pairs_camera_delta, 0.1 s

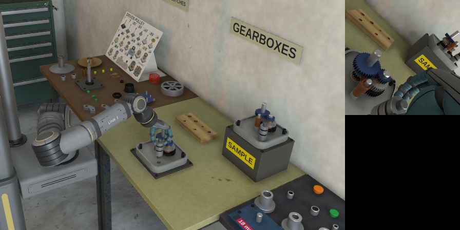R -46 100 1441, -6 86 51, 92 -14 36, 23, tips 12 20 104, 20 55 105, 6 56 105. Base. Camera 947, 6 -86 -51

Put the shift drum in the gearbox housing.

position x=+1 y=+13 z=+7 rotation rx=+0.0 ry=+0.0 rz=+0.0 grip=-15 thumb thumb_x=+1 thumb_y=+13 thumb_z=-3 index index_x=-2 index_y=-9 index_z=-3 middle middle_x=-1 middle_y=-5 middle_z=-2 | base forward=+0 left=+0 turn_left=+0.0
